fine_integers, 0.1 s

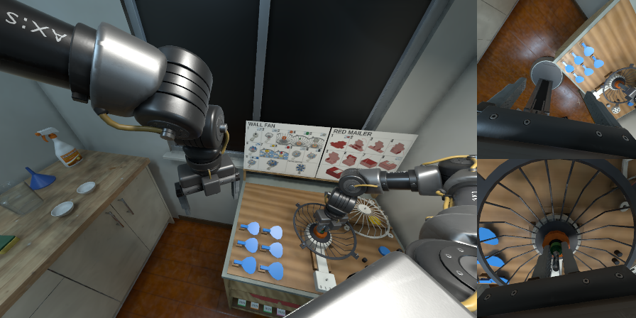R 317 -503 960, 0 0 -100, -30 -95 0, 20. L 382 -61 1302, 0 0 -100, 0 -100 0, 110. Base. Head -22 39. Camera 130 -32 1636, 72 -29 -63, -37 -93 0
31725,-50264,95980,31038,-4829,31,1990,38202,-6139,130185,-31412,2,6,11000,0,0,0,-3806,6801

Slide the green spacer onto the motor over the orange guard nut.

31715,-50252,95349,31047,-4826,73,0,38177,-6121,130227,-31420,10,-1,11000,2,0,-3,-3814,6805
